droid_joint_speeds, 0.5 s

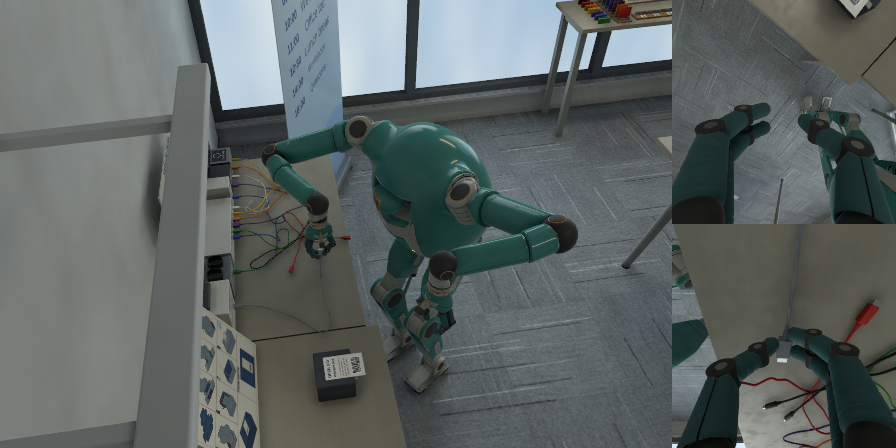R joints 73 58 -65 133 70 -94 115, 334 -155 797, 0 -5 -100, 89 -45 2, 10, tips 0 -14 145, 12 12 146, -12 14 147. L joints 84 115 -60 122 -68 82 -60, 361 405 986, 1 -5 -100, 1 -100 5, 30, tips 0 24 145, 12 -23 146, -12 -23 146. Torso joints 431. Base. Camera 1141 1067 2312, -43 -59 -69, -78 62 -5

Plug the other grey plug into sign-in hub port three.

[0.20, -0.03, -0.03, -0.14, 0.20, -0.17, -0.25, 1.00, 0.000, 0.000, 0.000, 0.000, 0.000, 0.000, 0.000, 0.000, 0.000, 0.00, 0.00, 0.00, 0.00, 0.00, 0.00, 0.00, 0.76, 0.000, 0.000, 0.000, 0.000, 0.000, 0.000, 0.000, 0.000, 0.000, 0.001, 0.000, 0.000, 0.000]
